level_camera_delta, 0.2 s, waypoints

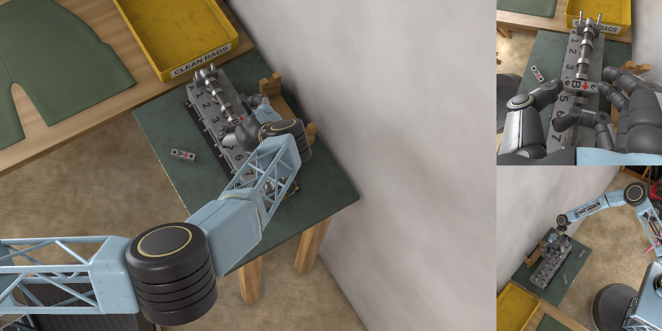R -37 1273 661, -39 73 56, 81 -1 59, 60, tips 0 -40 176, 30 50 178, 0 43 179, -30 -26 119. Base. Camera 2252, -1 92 39, 100 1 0

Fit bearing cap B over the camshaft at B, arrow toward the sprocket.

R500505500500500500485t500513497i500500500m500483497r500500500 B500500500
